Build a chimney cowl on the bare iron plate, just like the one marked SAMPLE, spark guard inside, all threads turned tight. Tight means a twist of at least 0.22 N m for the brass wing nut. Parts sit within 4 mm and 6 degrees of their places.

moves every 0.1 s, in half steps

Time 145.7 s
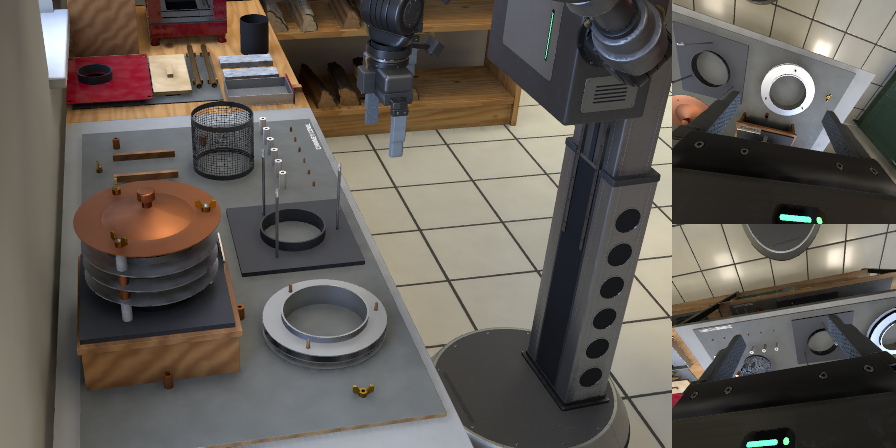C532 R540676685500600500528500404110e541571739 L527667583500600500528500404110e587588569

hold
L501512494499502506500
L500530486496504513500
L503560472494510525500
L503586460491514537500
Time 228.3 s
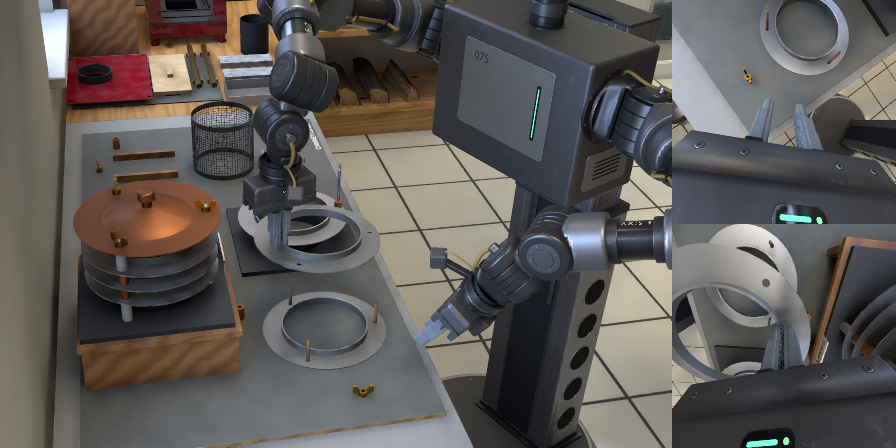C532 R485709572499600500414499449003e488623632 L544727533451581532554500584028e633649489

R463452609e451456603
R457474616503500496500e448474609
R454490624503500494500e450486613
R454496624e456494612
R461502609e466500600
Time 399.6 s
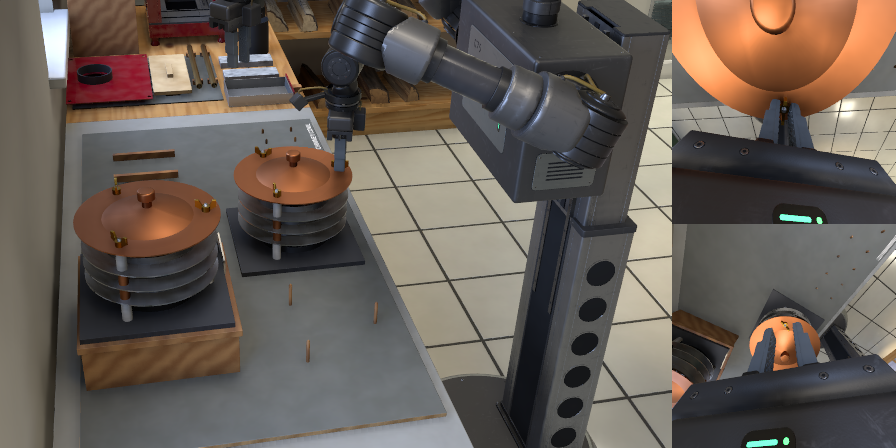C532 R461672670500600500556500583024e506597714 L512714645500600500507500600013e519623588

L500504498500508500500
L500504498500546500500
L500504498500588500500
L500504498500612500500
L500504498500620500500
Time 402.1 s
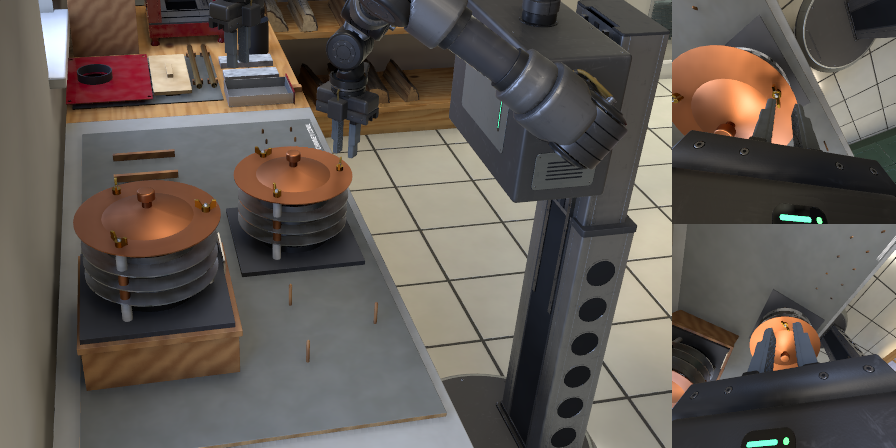C532 R461672670500600500556500583024e506597714 L515704642500600500584500446023e529605589

L551440454
L553442450
L553444452
L543454461
L533468471
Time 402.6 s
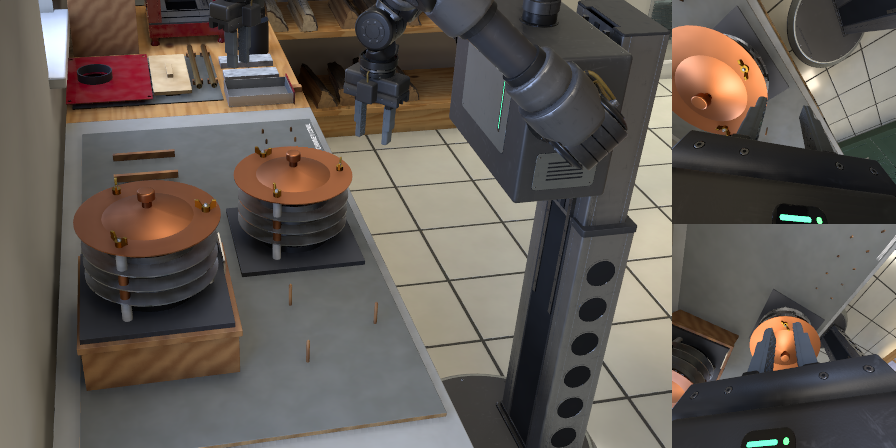C532 R461672669500600500556500583024e506597714 L527691631499600500584501446052e537594575

L517484485
hold
hold
hold
hold
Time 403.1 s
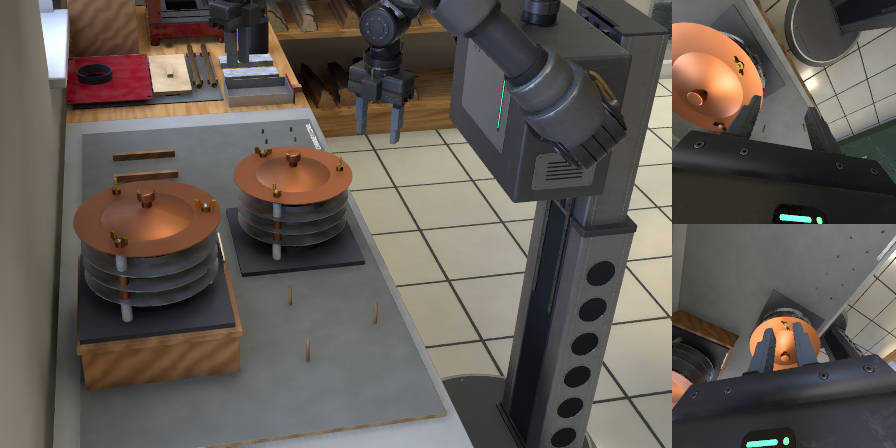C532 R461672670500600500556500583024e506597714 L528689630500600500584500446060e538592573

hold
hold
hold
hold
hold
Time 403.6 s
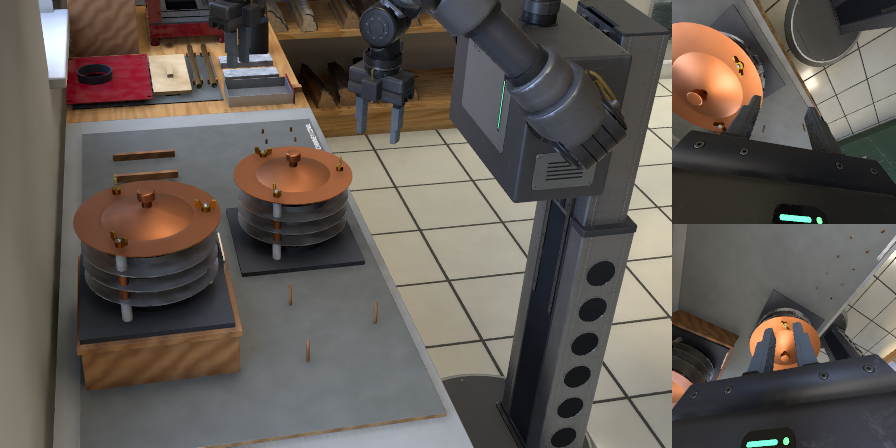C532 R461672670500600500556500583024e506597714 L528689630500600500584500446060e538592573

hold
hold
hold
hold
hold
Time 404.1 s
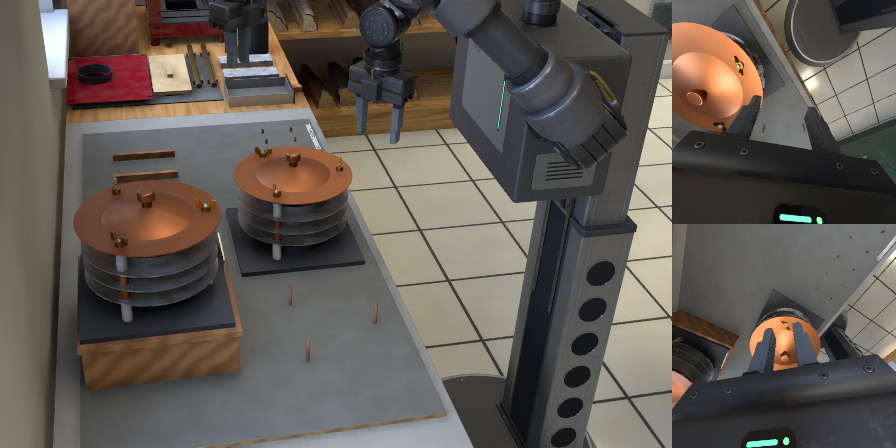C532 R461672670500600500556500583024e506597714 L528689630500600500584500446060e538592573

done
